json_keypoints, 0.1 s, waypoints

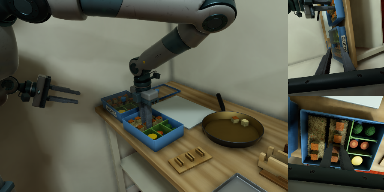R 307 -452 42, 0 0 -100, -75 -66 1, 21. L 375 -139 157, 42 -79 -44, -25 37 -89, 30. Base. Camera -441 -532 512, 91 10 -41, 7 -99 -9
{"right": {"points": [307.8, -451.3, 162.1, 322.6, -438.1, 41.9, 291.7, -465.2, 42.2]}, "left": {"points": [324.8, -43.8, 210.8, 369.0, -129.5, 135.1, 381.4, -148.0, 179.8]}, "base": [0.0, 0.0, 0.000]}

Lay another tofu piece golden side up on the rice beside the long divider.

{"right": {"points": [308.0, -450.8, 162.0, 326.0, -435.5, 41.9, 289.6, -466.8, 42.1]}, "left": {"points": [324.9, -44.3, 210.7, 369.4, -129.7, 134.9, 381.5, -148.5, 179.6]}, "base": [-0.1, -0.1, 0.000]}
